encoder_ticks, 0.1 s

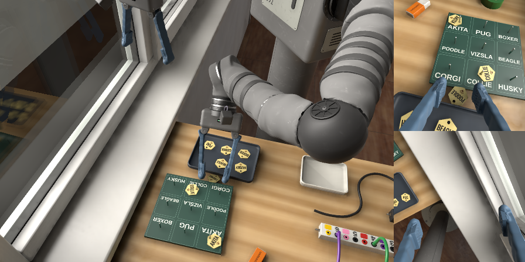R joints 145 -5 -145 93 -37 66 172, 491 0 1087, 0 0 -100, 54 -84 0, 124. L joints 85 43 -114 132 99 -136 20, 427 284 874, 36 52 -77, 82 -57 0, 43. Camera 642 687 1532, -26 -62 -74, -92 39 0
3696,1991,397,3109,1628,2796,4010,124,3015,2533,749,3548,3174,502,2275,43

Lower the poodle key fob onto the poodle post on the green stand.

3696,1991,397,3109,1628,2795,4010,124,3010,2527,741,3546,3167,498,2286,43
